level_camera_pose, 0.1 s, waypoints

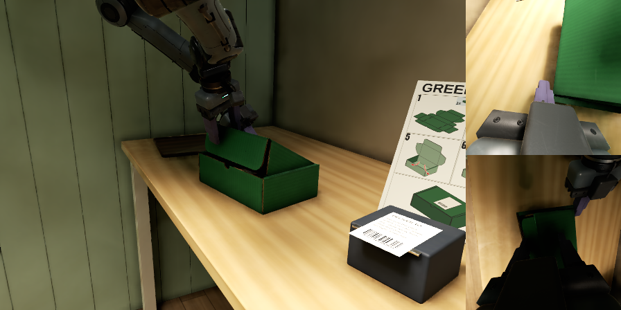R -20 180 840, 13 90 41, 74 -36 57, 58. L 69 255 971, 54 74 -39, -77 26 -58, 0. Base. Camera 322, 0 28 96, 100 0 0
R495545460513590541574464557058 L517564493554574461423526442000 B500500500

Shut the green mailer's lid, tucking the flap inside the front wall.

R495550460514590542574463556058
